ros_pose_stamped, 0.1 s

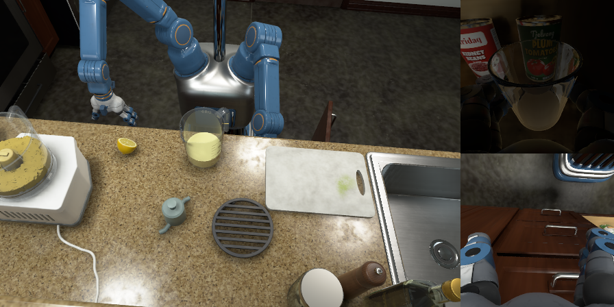R 380 -351 367, 0 0 -100, 0 100 0, 115, tips 0 -72 116, 15 70 117, -15 70 117. L 721 139 46, 97 -11 -23, -11 -99 1, 67, tips 0 45 116, 15 -45 117, -16 -43 117. Camera 1063 86 1238, -55 0 -84, -7 100 4
right_pose: {position: {x: 0.3796, y: -0.3505, z: 0.3667}, orientation: {x: 0.000, y: -1.000, z: 0.000, w: 0.000}}
right_gripper: {position: 0.1146}
right_thumb: {thumb_x: 0.0000, thumb_y: -0.0716, thumb_z: 0.1157}
right_index: {index_x: 0.0152, index_y: 0.0704, index_z: 0.1174}
right_middle: {middle_x: -0.0152, middle_y: 0.0705, middle_z: 0.1174}
left_pose: {position: {x: 0.7214, y: 0.1391, z: 0.0461}, orientation: {x: 0.782, y: -0.041, z: 0.620, w: 0.036}}
left_gripper: {position: 0.0666}
left_thumb: {thumb_x: 0.0000, thumb_y: 0.0453, thumb_z: 0.1157}
left_index: {index_x: 0.0148, index_y: -0.0445, index_z: 0.1173}
left_middle: {middle_x: -0.0156, middle_y: -0.0433, middle_z: 0.1175}

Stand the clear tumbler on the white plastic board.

right_pose: {position: {x: 0.3793, y: -0.3505, z: 0.3670}, orientation: {x: 0.000, y: -1.000, z: 0.000, w: 0.000}}
left_pose: {position: {x: 0.7117, y: 0.1442, z: 0.0606}, orientation: {x: 0.782, y: -0.040, z: 0.621, w: 0.036}}
left_gripper: {position: 0.0516}
left_thumb: {thumb_x: 0.0000, thumb_y: 0.0249, thumb_z: 0.1109}
left_index: {index_x: 0.0152, index_y: -0.0267, index_z: 0.1143}
left_middle: {middle_x: -0.0152, middle_y: -0.0256, middle_z: 0.1144}
